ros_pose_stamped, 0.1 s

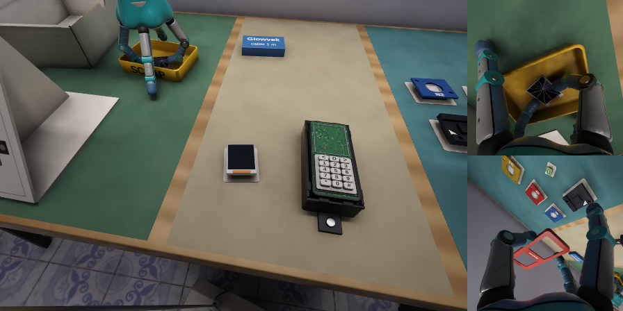R 478 -180 164, 64 14 -76, -24 97 -1, 41, tips 0 -27 122, 80 0 120, 0 28 123, -87 0 113. L 455 320 8, 1 0 -100, 48 -88 1, 30, tips 0 23 112, 91 0 113, 0 -21 112, -91 0 113. Base. Head 24 52. Camera 146 30 238, 56 25 -79, 41 -91 0
right_pose: {position: {x: 0.4778, y: -0.1805, z: 0.1635}, orientation: {x: -0.114, y: 0.930, z: 0.035, w: 0.348}}
right_gripper: {position: 0.0412}
right_thumb: {thumb_x: 0.0000, thumb_y: -0.0266, thumb_z: 0.1217}
right_index: {index_x: 0.0800, index_y: 0.0000, index_z: 0.1197}
right_middle: {middle_x: 0.0000, middle_y: 0.0279, middle_z: 0.1226}
right_ring: {ring_x: -0.0865, ring_y: 0.0000, ring_z: 0.1134}
left_pose: {position: {x: 0.4546, y: 0.3202, z: 0.0077}, orientation: {x: 0.968, y: 0.249, z: 0.006, w: 0.003}}
left_gripper: {position: 0.0304}
left_thumb: {thumb_x: 0.0000, thumb_y: 0.0229, thumb_z: 0.1116}
left_index: {index_x: 0.0910, index_y: 0.0000, index_z: 0.1130}
left_middle: {middle_x: 0.0000, middle_y: -0.0209, middle_z: 0.1116}
left_ring: {ring_x: -0.0911, ring_y: 0.0000, ring_z: 0.1130}
base: {forward: 0.0000, left: 0.0000, turn_left: 0.000}
head: {pan: 0.417, tilt: 0.904}

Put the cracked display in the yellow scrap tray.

right_pose: {position: {x: 0.4776, y: -0.1805, z: 0.1636}, orientation: {x: -0.114, y: 0.930, z: 0.035, w: 0.348}}
right_gripper: {position: 0.0266}
right_thumb: {thumb_x: 0.0000, thumb_y: -0.0014, thumb_z: 0.1078}
right_index: {index_x: 0.0801, index_y: 0.0000, index_z: 0.1196}
right_middle: {middle_x: 0.0000, middle_y: -0.0114, middle_z: 0.0974}
right_ring: {ring_x: -0.0867, ring_y: 0.0000, ring_z: 0.1133}
left_pose: {position: {x: 0.4549, y: 0.3206, z: 0.0053}, orientation: {x: 0.968, y: 0.249, z: 0.007, w: 0.003}}
left_gripper: {position: 0.0157}
left_thumb: {thumb_x: 0.0000, thumb_y: 0.0151, thumb_z: 0.1073}
left_index: {index_x: 0.0938, index_y: 0.0000, index_z: 0.1107}
left_middle: {middle_x: 0.0000, middle_y: -0.0093, middle_z: 0.1050}
left_ring: {ring_x: -0.0938, ring_y: 0.0000, ring_z: 0.1106}
head: {pan: 0.416, tilt: 0.902}
